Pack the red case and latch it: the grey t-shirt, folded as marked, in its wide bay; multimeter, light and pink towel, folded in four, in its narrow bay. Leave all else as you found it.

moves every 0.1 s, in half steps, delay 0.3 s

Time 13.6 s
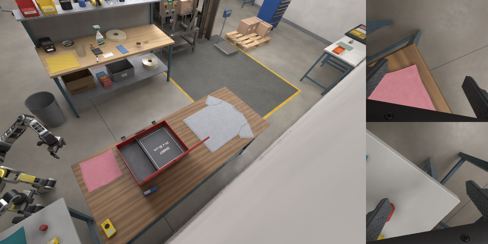C553 R291847308500600500502500600110e251804249 L307829400500600500501500600110e247787438

hold
R501488497499500498500 L498488501499500498500
R502468495500500494500 L499470503500500494500
R504450494500500489500 L498456505500500489500
R507440491499500487500 L496448506501500487500
R508432488500500485500 L496440506500500485500
R508426488500500485500 L496432506500500485500
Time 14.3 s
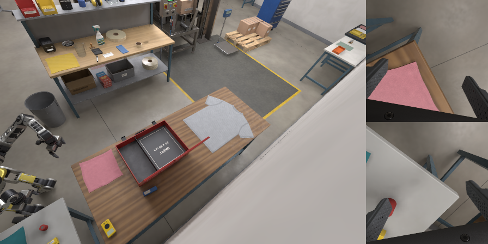C553 R291842307503600500502500600110e250802249 L306824400503600500501500600110e246786438

R508420488500500483500 L495426509500500483500e473474498
R510414487499500481500e476458505 L495422509499500481500e473472496
R509408485499500481500e467448509 L495416509499500481500e475474493
R509406485499500481500e470452510 L495414509501500480500e477476490
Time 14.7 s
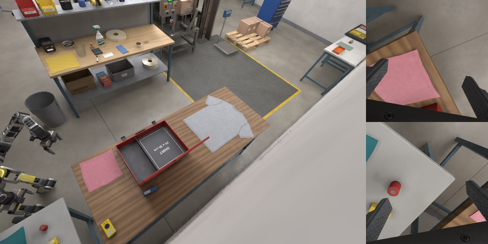C553 R293826305514599500502500600110e247797248 L306810401515599500501500600110e241782438

R509406485501500480500e468452513 L495414509501500480500e478476487
R511404485500500478500e465454516 L493414509499500481500e479476485
R511404485498500479500e473460519 L493414509499500481500e480476482
R510408487499500481500e483468522 L495416509501500480500e482478477
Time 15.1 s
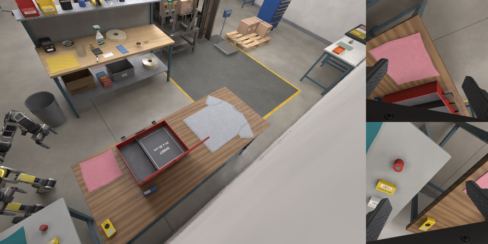C553 R295806302529596500502500600110e241787250 L304792403529596500501500600110e236776437

R510412487499500481500 L496422506501500480500
R507416486499500481500 L496426506500500483500
R508422488500500483500 L495430509500500485500
R508432488500500485500 L496436506500500485500
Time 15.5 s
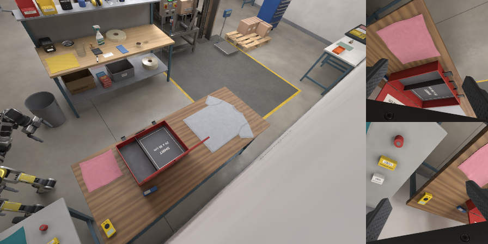C553 R297785298543590499501500600110e236778254 L303773405543590499502500600110e231771433

R507440491499500487500 L498444505501500487500
R506446493500502489500 L498452505500500489500
R505464496501502491500 L497468503499500492500
R501486497
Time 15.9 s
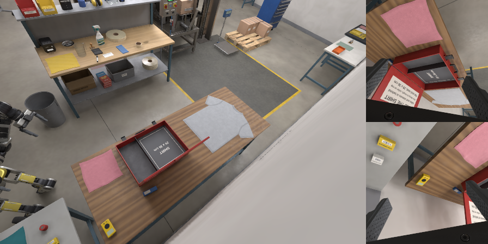C553 R299768296553585500501500600110e233773259 L302758407553585499502500600110e230767426

hold
hold
hold
B500500503
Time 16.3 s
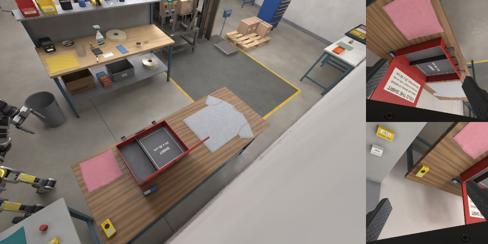C553 R299762295557582499502500600110e232771263 L301752407557582499502500600110e229765422

B500500510
B500500520
R501500502 L499500503 B500500530
B500500539
R501500502 B500500548
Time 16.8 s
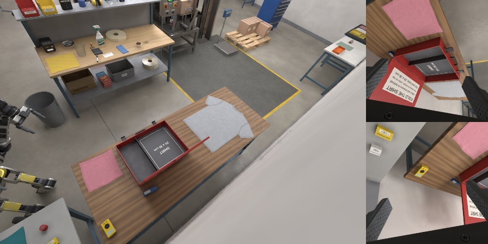C553 R300762296558582500501500600110e233771263 L301752409557582499501500600110e228765423

B500500555
R499500503500498500500 L499500503500498500500 B500500562
B500500568
R501500502 B500500573
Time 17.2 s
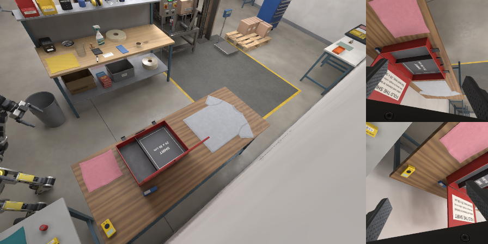C553 R305762310557582507489500599110e242771270 L292752422557582506489500599110e219765428

B500500576
B500500578
B500500579
B500500578
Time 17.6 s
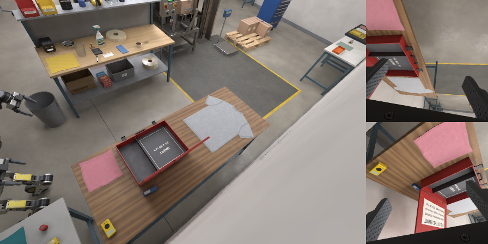C553 R310762336554582519468500595110e257771284 L274752443554582518468500595110e201765433

B500500577
B500500574
B500500570
B500500564
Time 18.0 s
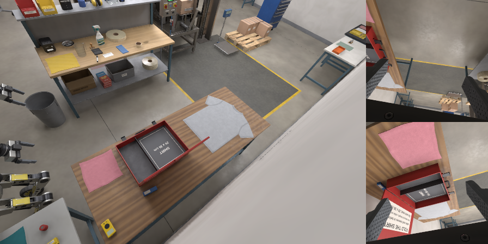C553 R309762367548582531446500584110e270771303 L249752462548582531446500584110e180765435

B500500558
B500500550
L502500499 B500500542
R501500497 B500500533
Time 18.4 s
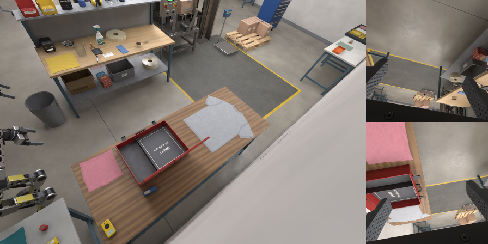C553 R302762394540582541429500571110e277771323 L222752473541582540429500571110e161765432

B500500524
L502500499 B500500514
R501500497
L502500499 B503500500
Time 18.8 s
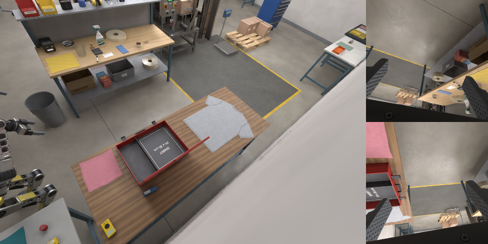C553 R294762409535582546420500561110e280771336 L205752477535582545420500561110e150765428

B507500499
L501502502500502500500 B512500500
B516500500
L501500502500500500500 B521500500
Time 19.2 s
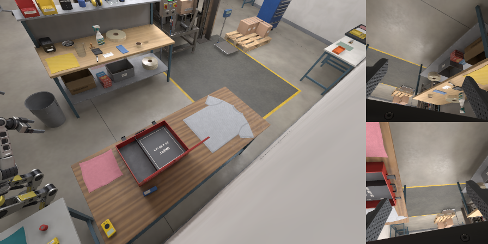C553 R293762412533582547419500559110e281771338 L202752478534582546419500559110e149765428

B525500500
B529500500
R501500502 B532500500
B536500500
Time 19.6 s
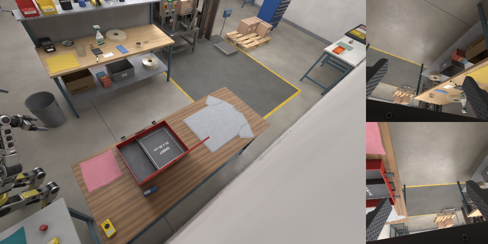C553 R297762417533582547419500559110e285771343 L206752483534582546419500559110e152765433

B540500500
B544500500
B548500500
B551500500
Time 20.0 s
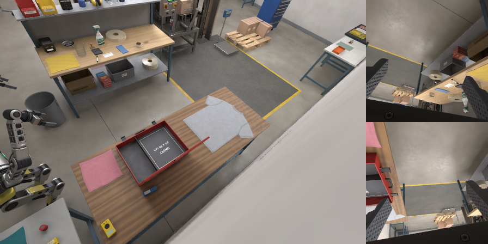C553 R306762429533582547419500559110e293771355 L215752495534582546419500559110e161765445

B554500499
B557500499
B560500500
B562500500
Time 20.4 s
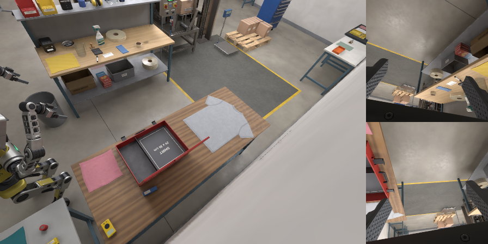C553 R318762446533582547419500559110e305771372 L227752512534582546419500559110e173765462

B564500500
B566500499
B569500499
B570500500
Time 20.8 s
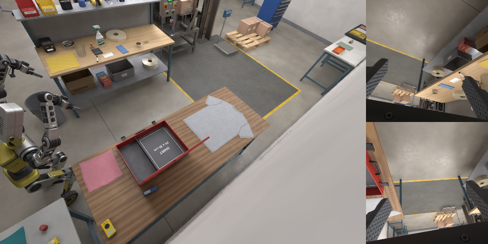C553 R334762467533582547419500559110e321771393 L243752533534582546419500559110e189765483

B571500500
B572500500
B573500499
B574500499
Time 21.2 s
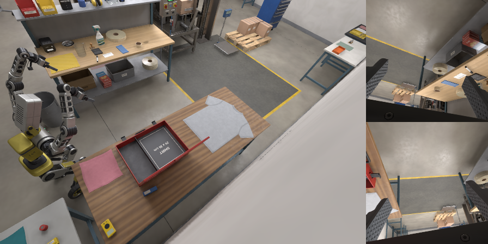C553 R352762491534582547419500559110e339771417 L261752558534582546420500559110e207765507

B574500500
B574500500
B574500499
B574500499
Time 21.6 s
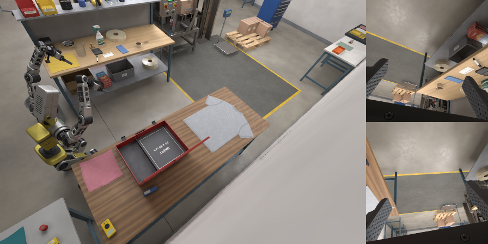C553 R371762517534582547419500559110e358771443 L281752584534582546420500560110e226765534

B573500500
B572500500
B570500500
B568500499
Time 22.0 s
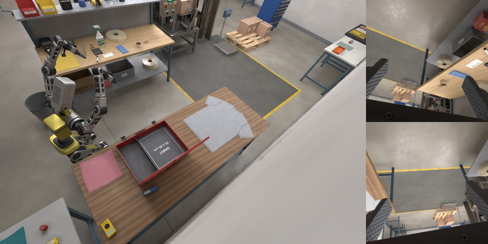C553 R391762543534582546419500559110e377771470 L300752610534582546420500560110e246765560

B567500499
B565500500
B563500500
B560500500
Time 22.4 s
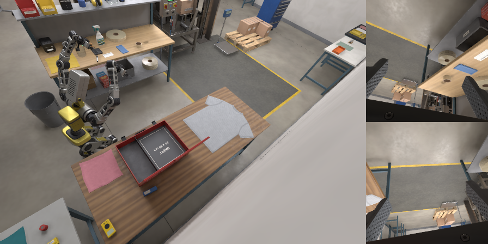C553 R407762565534582546419500559110e396771495 L317752632534582546420500560110e265765585

B558500500
B555500499
B552500499
B548500500
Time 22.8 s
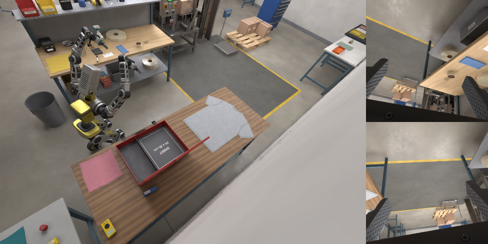C553 R426762591534582546419500559110e413771517 L336752658534582546420500560110e282765608

B545500500
B541500500
B537500500
B533500500
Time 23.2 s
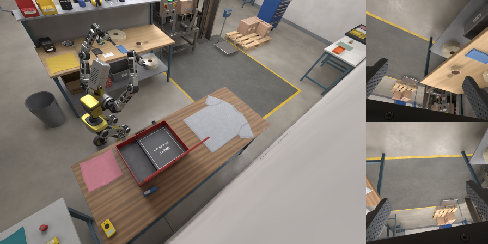C553 R440762609534582546420500559110e427771536 L350752677534582546420500560110e296765627

B530500500
B526500500
B522500499
B517500499
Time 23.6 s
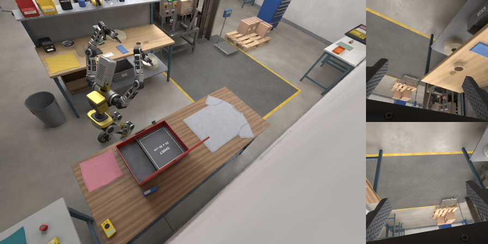C553 R450762623534582546420500559110e437771549 L360752690534582546420500560110e306765640

B512500500
B508500500
hold
hold
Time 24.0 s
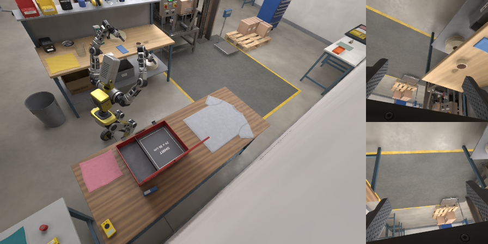C553 R457762631534582546420500560110e443771557 L366752698534582546420500560110e312765648

hold
hold
hold
hold
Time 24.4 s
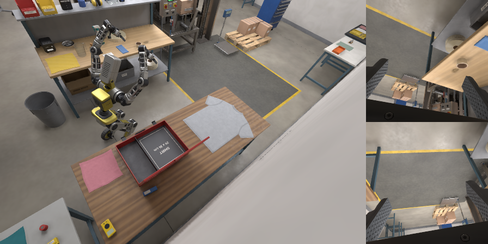C553 R458762632534582546420500560110e444771559 L368752700534582546420500560110e313765650

B505500499
B512500498
B519500498
B526500497
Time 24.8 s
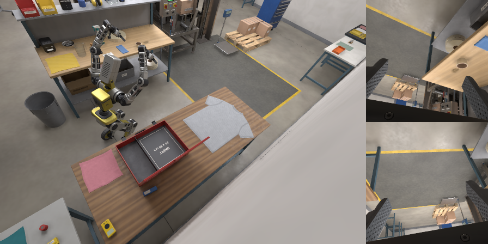C553 R458762632534582546420500560110e444771559 L368752700535582546420500560110e313765650

B533500496
B539500495
B545500494
B550499493
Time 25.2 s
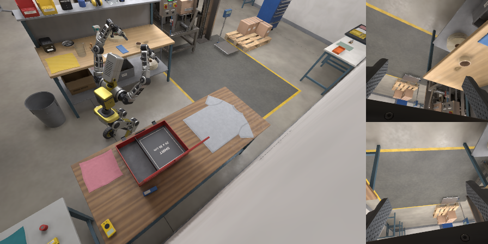C553 R464762639534582546420500560110e449771564 L374752707535582546421500561110e318765656

B555499492
B559500492
B563500492
B566499491
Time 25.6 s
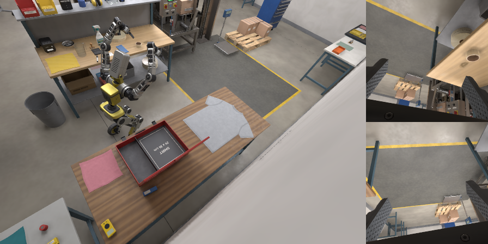C553 R478762653535582545421500562110e460771578 L390752723536582545422500562110e332765672

B568499491
B570500491
B571500490
B571499490
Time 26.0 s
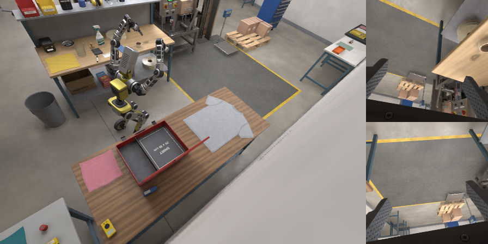C553 R495762669536582545423500564110e477771597 L408752741537582544423500564110e351765694

B570499491
B568499491
B566499491
B564500491
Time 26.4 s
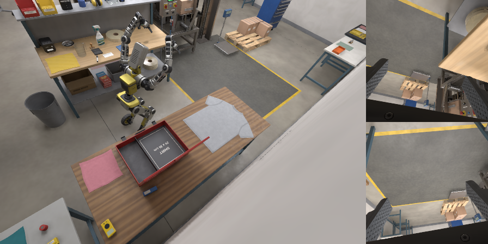C553 R520762692538582543425500566110e497771618 L436752767538582543425500567110e374765719

B561500492
B556500493
B551499493
B547499493
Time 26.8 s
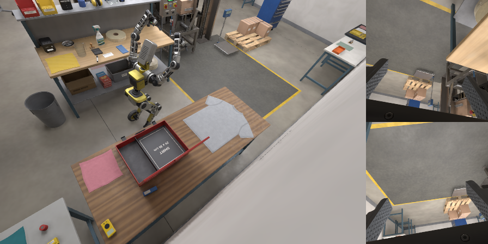C553 R541762711539582542427500568110e517771637 L459752788539582542427500569110e397765742

B541500494
B535500496
B528500497
B521500497
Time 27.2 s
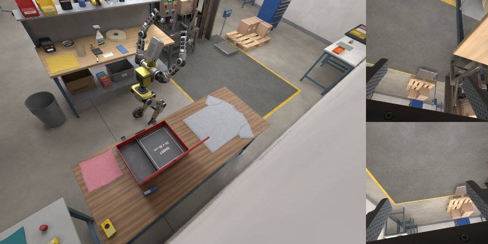C553 R556762723540582541428500570110e532771652 L475752801540582541429500570110e415765759

B514500498
B507500499
B502500498
B501500493
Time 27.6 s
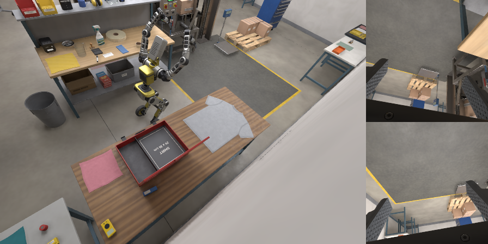C553 R566762731540582541429500570110e541771660 L486752811541582540429500571110e425765769

B504500487
B506500481
B508500474
L502500499 B510500468
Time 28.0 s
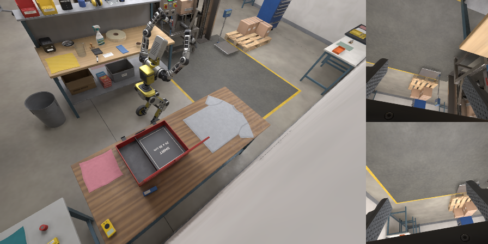C553 R567762730541582540430500571110e542771660 L489752811541582540430500572110e427765770

R501500497 B512500462
B513499457
B514499451
B516499446
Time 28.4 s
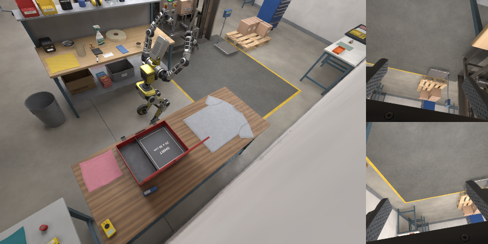C553 R573762723544582537436500577110e543771656 L503752810545582536437500578110e436765774

B517499441
L502500499 B519499437
B520499433
B521499429
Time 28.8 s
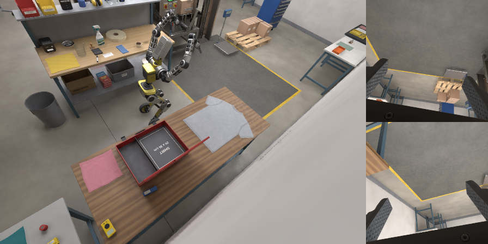C553 R583762707549582529449500586110e542771646 L527752804550582529450500586110e454765779

R499500498 B521499426
B522498423
B523498421
B524498419
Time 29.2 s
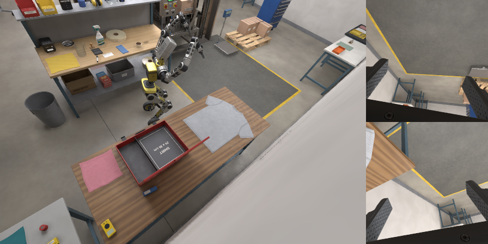C553 R592762684554582518469500595110e539771633 L557752790554582518469500595110e480765781

B524498418
B524498417
B525498417
B525499417
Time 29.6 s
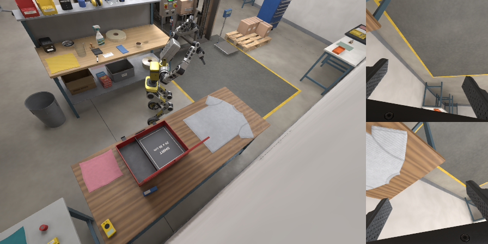C553 R595762655557582505493500600110e532771619 L588752767557582504493500600110e511765777

L502500499 B524499417
R500500500 B523498418
B523498421
B523498423
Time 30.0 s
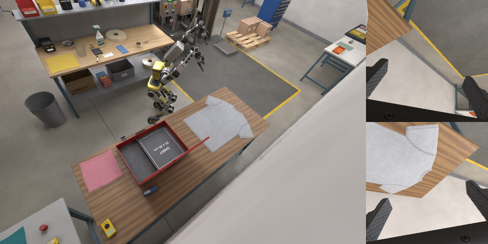C553 R591762625556582490518499598110e521771606 L613752735556582489519500598110e541765764

B522498425
B521499428
B520499432
L499500503 B519499436
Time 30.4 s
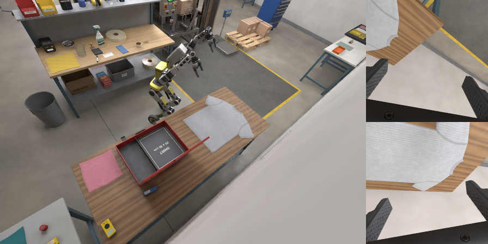C553 R581762598552582476542500591110e507771597 L628752700552582476542500591110e566765745

B518499440
B516499445
B514499450
B513500455
